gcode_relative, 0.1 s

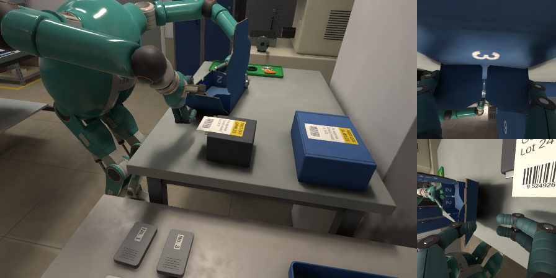R 553 -272 934, 8 73 -68, 16 -68 -71, 30, tips 0 -24 130, 12 23 130, -12 23 131. L 553 87 882, 2 -85 -53, 100 2 0, 126, tips 0 75 144, 12 -82 142, -12 -86 138. Base. Camera 822 -882 1246, -28 79 -54, 93 35 3

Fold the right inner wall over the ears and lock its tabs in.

T1 G91 G1 X0.5 Y1.8 Z-10.5 A1.4 B0.1 C-0.1 S30.6
